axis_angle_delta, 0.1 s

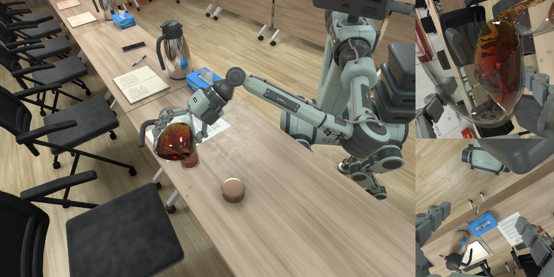R 334 10 469, 0 0 -100, 0 100 0, 116. L 601 620 216, 70 42 -57, -46 -35 -82, 108. Camera 342 1063 697, 23 -68 -70, -97 -21 -12

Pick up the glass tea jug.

right position: 0.0 0.0 0.0
left position: 0.0 -0.1 0.2; rotation: 0.62 0.78 0.00 0.5; gripper: 9.8
